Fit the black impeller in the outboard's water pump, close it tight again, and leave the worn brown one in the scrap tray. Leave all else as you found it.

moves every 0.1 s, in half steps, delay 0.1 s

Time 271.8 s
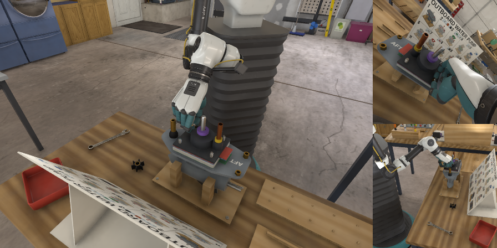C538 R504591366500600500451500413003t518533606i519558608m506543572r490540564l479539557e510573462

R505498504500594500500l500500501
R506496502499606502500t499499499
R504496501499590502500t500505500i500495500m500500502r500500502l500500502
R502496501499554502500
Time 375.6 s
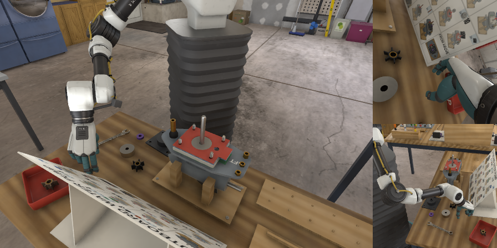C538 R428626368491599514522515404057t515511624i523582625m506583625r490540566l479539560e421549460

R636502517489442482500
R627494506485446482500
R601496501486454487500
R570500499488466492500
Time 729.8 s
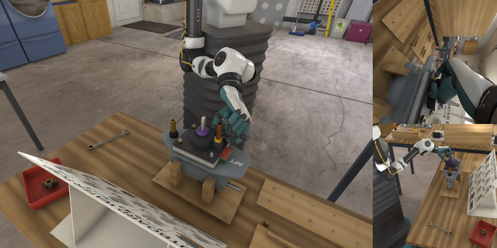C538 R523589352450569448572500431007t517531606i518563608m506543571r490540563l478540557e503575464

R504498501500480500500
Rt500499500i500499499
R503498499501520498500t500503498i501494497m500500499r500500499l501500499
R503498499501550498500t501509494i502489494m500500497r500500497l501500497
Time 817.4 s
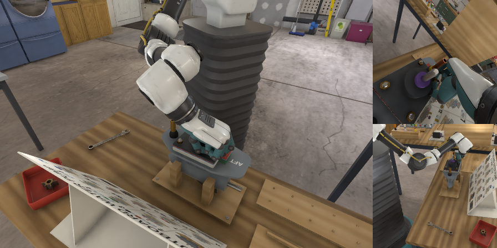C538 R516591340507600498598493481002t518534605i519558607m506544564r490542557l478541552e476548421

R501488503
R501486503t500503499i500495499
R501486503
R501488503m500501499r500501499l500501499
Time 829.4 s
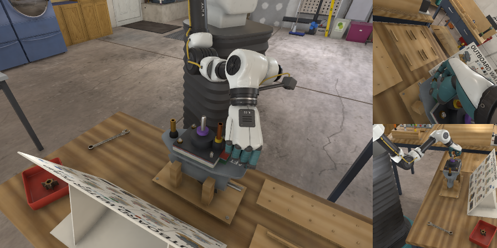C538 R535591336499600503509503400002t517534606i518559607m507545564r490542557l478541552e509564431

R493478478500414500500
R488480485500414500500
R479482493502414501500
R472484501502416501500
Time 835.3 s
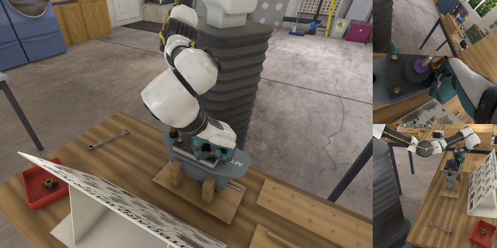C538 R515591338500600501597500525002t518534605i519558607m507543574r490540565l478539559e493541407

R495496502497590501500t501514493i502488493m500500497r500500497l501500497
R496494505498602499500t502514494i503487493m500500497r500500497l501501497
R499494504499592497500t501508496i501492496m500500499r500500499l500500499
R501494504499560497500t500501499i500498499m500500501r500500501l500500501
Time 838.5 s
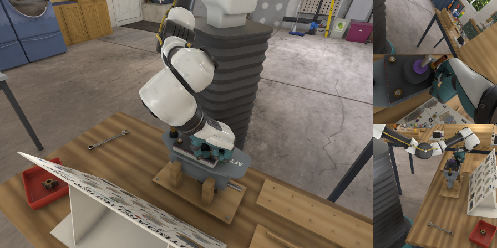C538 R515591338499600500599500517000t517536605i518559606m506544570r491540563l479540556e492541408

R500494506498604499500t502510495i502491496m500500497r500500497l500500498
R501494504499586497500t501505497i500495498m500500499r500500499l500500499
R502496505498552499500t500500499i500500499m500500502r500500502l500500501
R504496501498498499500t500497501i499502499r500500502
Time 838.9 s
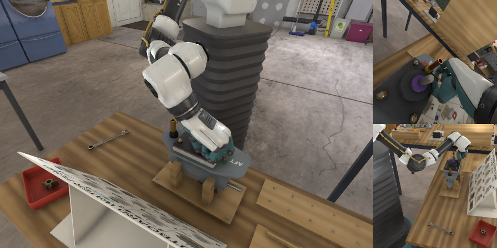C538 R515591338500600501590500457001t516536605i519560607m506544568r490540561l479540555e476551423

R502496501497446501500t501498500
R503496499500412500500
R504498499500400500500
R506496502500404500500t500501501i499502502m500500505r500500504l500499504
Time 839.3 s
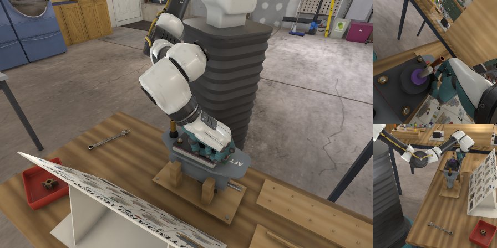C538 R515591338500600500600500500004t517534605i518562606m506544570r490540562l478540556e485546413

R504494506500430500500i500500501m500500504
R504494506500462500500t501507497i501494498m500500501r500500501l501500501
R500496506t502513493i502488494m500500497r500500497l501501497
R501496504500502500500t502515492i502488494
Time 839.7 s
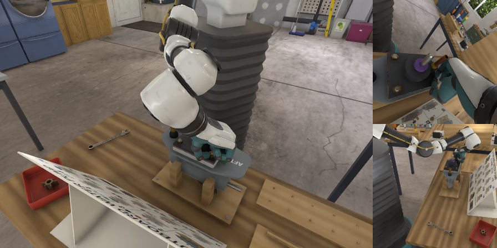C538 R515591338500600500595500532001t517535605i518559606m506544572r490540564l479539558e495539406

R499496504499530502500i502489494m500500497r500500497l501500497
R499494504499562502500m500500497r500500497l500500498
R499494504499588502500t502510495i502492496m500500497l500500498
R499494504500600500500t501505498i501496499m500500497r500500497l500500498
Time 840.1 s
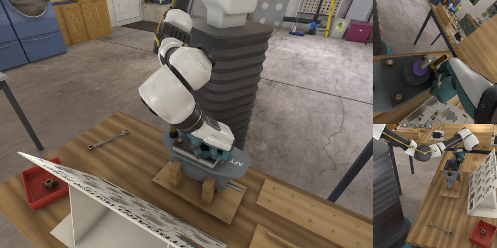C538 R515591338499600500600501500000t517537605i518559606m506544568r490540560l479540554e485546414

R501494504499598497500t501503498i501497499r500500498
R502494505499566497500t500501499i499499499m500500501r500500501l500500501
R503496503498522499500t500500499i499501499m500500502
R504496501499466502500t500498500i499502499
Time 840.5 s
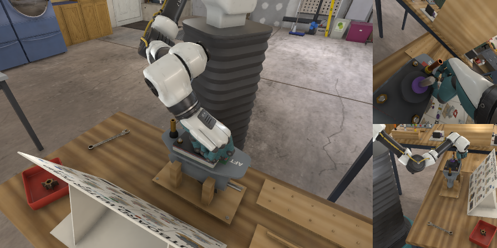C538 R515591338500600501590500457002t517535606i518561607m506543568r491540560l479540554e475551423

R503498499499422502500
R503496499500402500500i500501500
R504496499501402498500m500500501r500500501
R505494504500420500500t501498500i500500501m500500503r500500502l500500502
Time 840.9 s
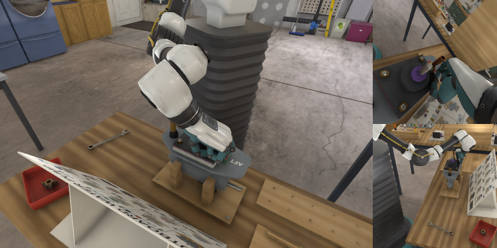C538 R515591338500600500600500510004t517534606i518562606m506544568r491540561l479540555e488544411

R504494506500452500500
Rr500500502
hold
hold
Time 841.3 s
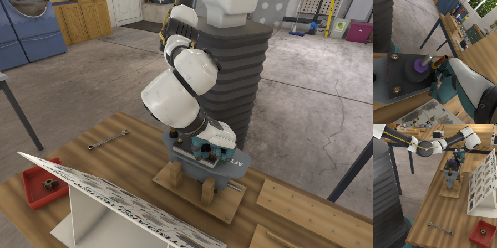C538 R515591338500600501595500531006t518532606i518562607m506543571r491540563l478540557e494539406

R501496504500498500500t500504501i500496501m500500503r499500503l501499503
R501496503500496500500
Rt500504500i501495500
R501498503500508500500t500502498i501497498r500501500
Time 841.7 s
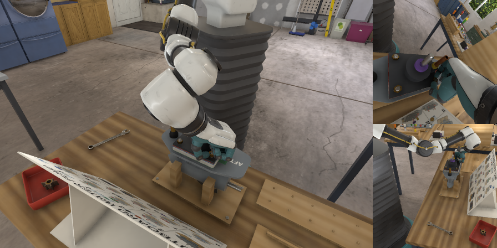C538 R515590338500600501595500532003t518534607i518560609m506543573r490540566l479539559e495539406

R499498502497536501500t501508495i502492495m500500498r500501498l500501498
R497498503499568502500t501514492i502488492m500500497r500500497l501500497
R497496503499590502500t501514492i502487492m500500497r500500497l501500497
R498494506500602500500t501514493i502487493m500500497r500500497l501500497
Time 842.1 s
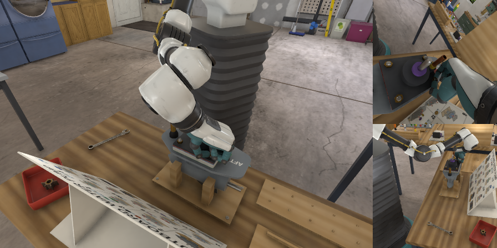C538 R515591338499600500600501505000t517536605i518558606m506543571r490540564l479539557e488544411

R499494504499592497500t502508496i502492496m500500499r500500499l500500499
R501494504499560497500t501501499i499498499m500500501r500500501l500500501
R503494503498510499500t502497500i495502500m500500502r500500502
R504496501497456501500t502496502i498503500
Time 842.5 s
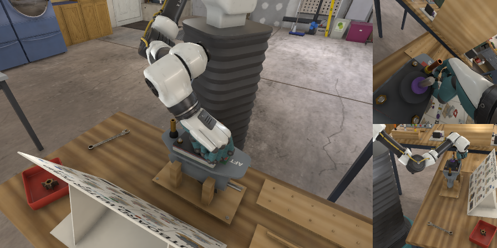C538 R515591338500600501591500458002t516535605i519559607m506543571r490540563l479539557e476551423

R502498501500418500500t501497501l500500501
R502496501500402500500t500499500
R504496501500402500500t500501499i499501501m500500503r500500502l500500502
R505494504500424500500t500505500
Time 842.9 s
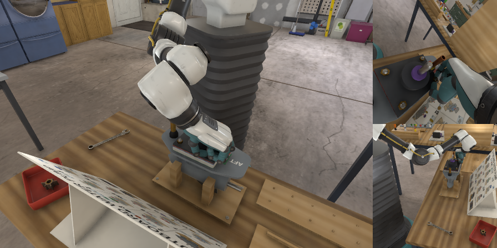C538 R515591338500600500599500513005t517533606i518562607m506543572r490540564l479539558e489543411

R504494506500456500500
R502494507500484500500t500499500
R500496506500498500500t501504497i501494497m500500499r500501499l500500499
R501496504500524500500t502511494i502488494m500500497r500500497l501500497
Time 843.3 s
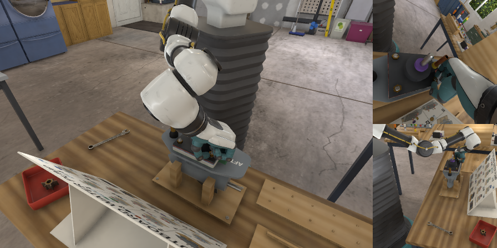C538 R515591338500600500595500532004t517534606i518561607m506543574r490540566l478539559e494539406

R499498502499556502500t502515492i503486492m500500497r500500497
R497496503499584502500t502511494i502490495m500500497r500500497l501501497
R499494504500598500500t502511494m500500497r500500497
R499494504499600497500t501510495
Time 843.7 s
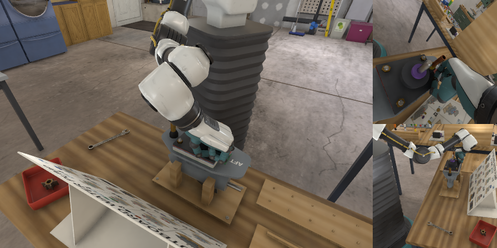C538 R515591338499600501599501487000t518536605i519559607m507543570r490540562l479540555e482547417

R501494504499574497500t501504498i501496498m500500501r500500501l500499500
R503494503498534499500t500499500i501500499l500499501
R504496501500476500500t500497501i500502499
R504498501499428502500i500501499
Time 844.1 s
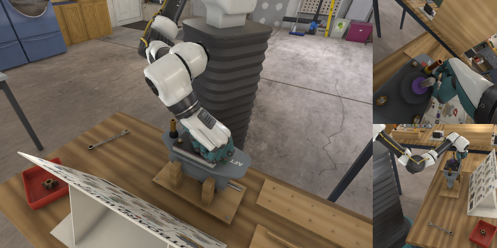C538 R515591338500600500592500461003t517534606i519560607m507543571r490540562l479539556e476550423

R502496501500404500500
R504496501500402500500t500500499
R505494504500414500500t500505500i499502501m500500504r500500504l500500504
R504494506500442500500
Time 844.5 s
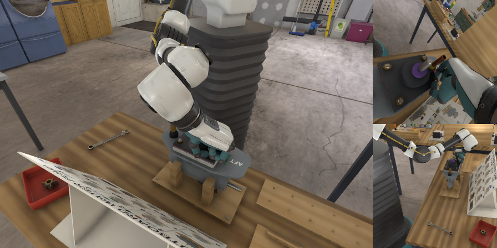C538 R515591338500600500598500521004t517534606i519562607m507543572r490540563l479539557e491542409

R502494505500472500500t501503499i500498500m500500502r500500502l500500502
R502496505500494500500t501509495i501491497m500500498r500501498l500501498
R502496505499512502500t502514491i502487493m500500497r500500497l501500497
R499498502499544502500i502488493m500500497r500500497l501501497
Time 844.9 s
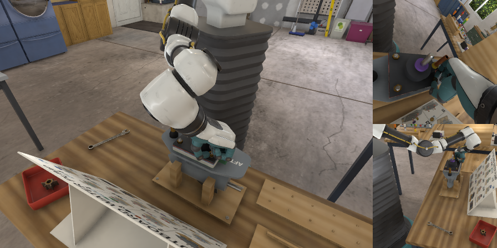C538 R515591338500600501595500531001t518535606i518560607m507543572r490540564l479540557e494539406

R499496502499574502500t502515492m500500497r500500497l501501498
R499496502498594499500i502488494m500500497r500500497l500500498
R501494504498602499500m500500497r500500497l500500498
R501494504498586499500t501507497i501494498m500500499r500500499l500500499
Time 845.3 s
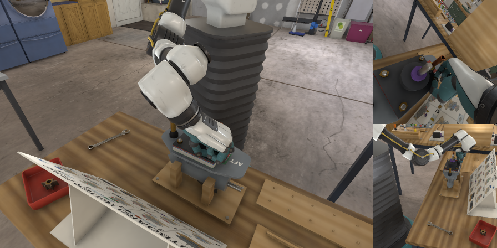C538 R514591338500600500597501477000t518537605i518559606m507543568r490540560l479540554e479549419

R503494503499552497500t500500499i500500499m500500502r500500502l500500501
R504496501500498500500t501497501i500502499r500500502
R504496501500446500500t501498501
R504496501501412503500
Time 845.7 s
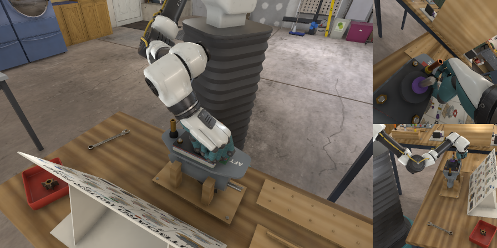C538 R515591338500600500595500469003t518534606i518561606m507543570r491540562l479540555e477550421

R504498501500400500500
R504498501500404500500i499502502m499500504r499500504l500499504
R505494504501430498500t500506497i500498500m500500503
R504494506500460500500t501512494i502492497m500500499r500501500l501500500
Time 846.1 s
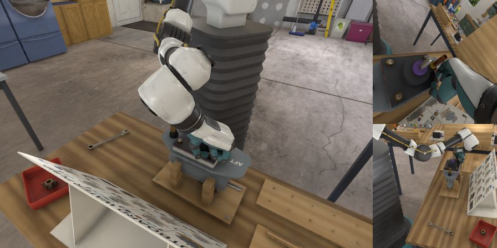C538 R515591338501600500596499527003t518534607i518563607m506543573r490540565l478539559e493540407

Rt502516491i503486493m500500497r500500497
R500494506499502502500t502515492i502489494m500500497r500500497
R500494506501532503500m500500497r500500497l500500498
R499494504499564502500m500500497r500500497l500500498
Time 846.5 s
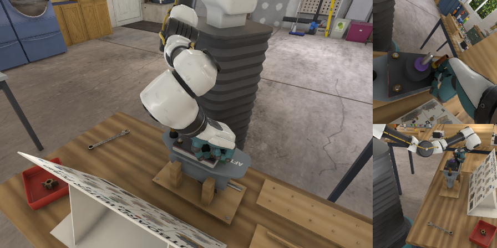C538 R515591338500600500596500527000t517537606i519559606m506543569r490540562l479540556e493540407

R499494504499588502500i502489494m500500497l500500498
R500494506500600500500m500500497r500501497l501501498
R501494504501598498500t501510495i501492496r500500498l500500499
R502494505499568497500t501503499i500497499m500500501r500500501l500500501
